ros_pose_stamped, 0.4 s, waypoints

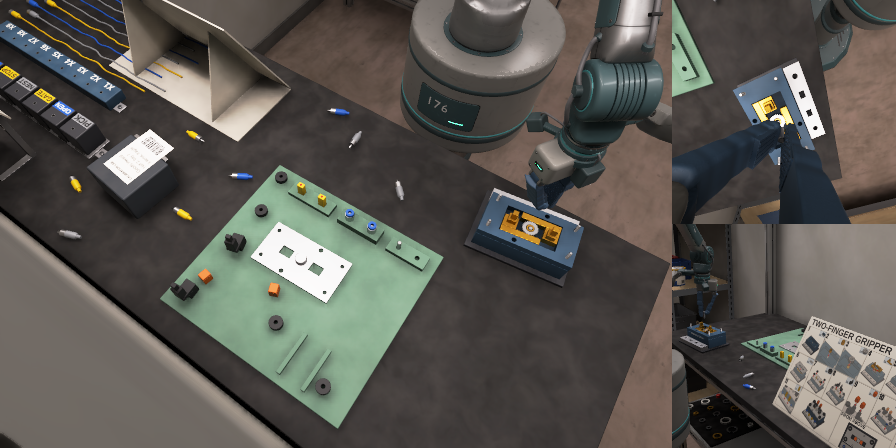R 410 267 143, -3 3 -100, -80 59 4, 6. Base. Camera 948 195 810, -41 -27 -87, -53 85 -1
pose: {position: {x: 0.4099, y: 0.2666, z: 0.1427}, orientation: {x: 0.451, y: -0.892, z: -0.021, w: 0.006}}
gripper: {position: 0.0064}
base: {forward: 0.0000, left: 0.0000, turn_left: 0.000}

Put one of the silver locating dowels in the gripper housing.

pose: {position: {x: 0.3828, y: 0.2928, z: 0.0967}, orientation: {x: 0.420, y: -0.907, z: -0.031, w: 0.008}}
gripper: {position: 0.0000}
